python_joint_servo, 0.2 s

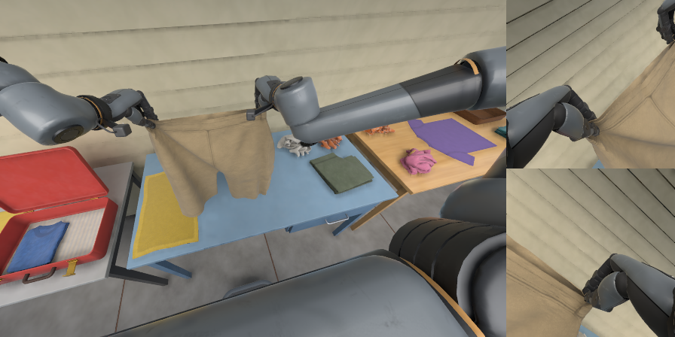R joints 115 85 -125 136 16 -55 111, 590 -161 1392, 49 0 -87, 87 0 49, 0, tips 14 41 123, 24 48 124, 6 53 125, -13 48 121. L joints 94 94 -86 118 -113 30 -134, 586 160 1395, 40 -15 -91, -85 31 -42, 0, tips 17 -36 125, 24 -51 125, 6 -51 126, -13 -48 120. Torso joints 937. Base. Head -14 52. Camera 125 -19 1685, 60 -15 -78, -25 -97 0
right.servo_j([2.012, 1.486, -2.178, 2.372, 0.277, -0.964, 1.937])
right.gripper.move(0.000)
right.move_thumb(0.014, 0.041, 0.123)
right.move_index(0.024, 0.048, 0.124)
right.move_middle(0.006, 0.053, 0.125)
right.move_ring(-0.013, 0.048, 0.121)
left.servo_j([1.632, 1.634, -1.502, 2.058, -1.969, 0.530, -2.332])
left.gripper.move(0.000)
left.move_thumb(0.017, -0.036, 0.125)
left.move_index(0.024, -0.051, 0.125)
left.move_middle(0.006, -0.051, 0.126)
left.move_ring(-0.013, -0.048, 0.120)
torso.move(0.937)
base.move(0.000, 0.000, 0.000)
head.move(-0.250, 0.901)

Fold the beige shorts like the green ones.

right.servo_j([2.015, 1.491, -2.178, 2.378, 0.277, -0.966, 1.933])
right.move_thumb(0.021, 0.067, 0.110)
right.move_index(0.022, 0.033, 0.117)
right.move_middle(0.006, 0.044, 0.121)
left.servo_j([1.634, 1.640, -1.501, 2.065, -1.967, 0.531, -2.333])
left.move_thumb(0.021, -0.072, 0.109)
left.move_index(0.022, -0.031, 0.116)
left.move_middle(0.006, -0.039, 0.120)
left.move_ring(-0.012, -0.048, 0.120)
